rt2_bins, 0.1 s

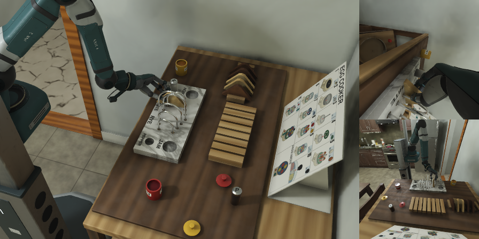R 367 -418 70, -4 -83 -55, 100 -5 0, 10, tips 14 32 125, 21 56 126, 4 58 125. Base. Camera -603 -803 1066, 64 22 -73, 32 -95 0

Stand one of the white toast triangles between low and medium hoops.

0 128 128 128 128 128 128 223 128 126 128 128 130 128 128 130 128 128 128 128
